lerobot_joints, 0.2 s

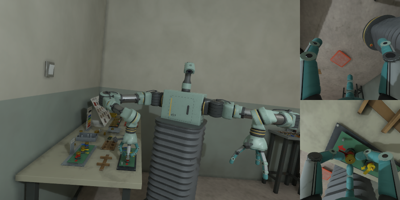R joints 86 44 -102 122 -129 94 20, 404 -188 44, 0 0 -100, -86 -52 0, 30, tips 0 -23 132, 20 12 132, -20 11 132. L joints 74 90 -69 131 -125 114 -82, 301 423 150, 0 0 -100, 7 -100 0, 142, tips 0 82 147, 71 -41 147, -71 -41 147. Torso joints 343. Base. Camera 1195 286 488, -90 -43 -11, -44 89 11
{"right_j1.pos": 86.1, "right_j2.pos": 44.1, "right_j3.pos": -102.4, "right_j4.pos": 122.2, "right_j5.pos": -129.1, "right_j6.pos": 94.3, "right_j7.pos": 20.0, "right_grip.pos": 21, "right_thumb_x.pos": 0.0, "right_thumb_y.pos": -22.8, "right_thumb_z.pos": 132.0, "right_index_x.pos": 19.9, "right_index_y.pos": 11.8, "right_index_z.pos": 132.4, "right_middle_x.pos": -19.8, "right_middle_y.pos": 11.2, "right_middle_z.pos": 132.2, "left_j1.pos": 74.2, "left_j2.pos": 90.2, "left_j3.pos": -69.5, "left_j4.pos": 131.2, "left_j5.pos": -124.6, "left_j6.pos": 114.1, "left_j7.pos": -82.4, "left_grip.pos": 100, "left_thumb_x.pos": 0.0, "left_thumb_y.pos": 82.0, "left_thumb_z.pos": 146.6, "left_index_x.pos": 71.1, "left_index_y.pos": -41.1, "left_index_z.pos": 146.5, "left_middle_x.pos": -71.1, "left_middle_y.pos": -41.0, "left_middle_z.pos": 146.5, "t1.pos": 342.7, "forward.pos": 0.0, "left.pos": 0.0, "turn_left.pos": 0.0}

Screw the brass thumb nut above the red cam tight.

{"right_j1.pos": 90.5, "right_j2.pos": 43.3, "right_j3.pos": -108.3, "right_j4.pos": 122.3, "right_j5.pos": -126.0, "right_j6.pos": 89.2, "right_j7.pos": -12.2, "right_grip.pos": 21, "right_thumb_x.pos": 0.0, "right_thumb_y.pos": -22.7, "right_thumb_z.pos": 132.0, "right_index_x.pos": 19.3, "right_index_y.pos": 11.4, "right_index_z.pos": 132.3, "right_middle_x.pos": -19.9, "right_middle_y.pos": 11.2, "right_middle_z.pos": 132.1, "left_j1.pos": 74.2, "left_j2.pos": 90.2, "left_j3.pos": -69.4, "left_j4.pos": 131.2, "left_j5.pos": -124.6, "left_j6.pos": 114.1, "left_j7.pos": -82.4, "left_grip.pos": 100, "left_thumb_x.pos": 0.0, "left_thumb_y.pos": 82.0, "left_thumb_z.pos": 146.6, "left_index_x.pos": 71.1, "left_index_y.pos": -41.1, "left_index_z.pos": 146.5, "left_middle_x.pos": -71.1, "left_middle_y.pos": -41.1, "left_middle_z.pos": 146.5, "t1.pos": 342.7, "forward.pos": -0.1, "left.pos": 0.0, "turn_left.pos": 0.0}
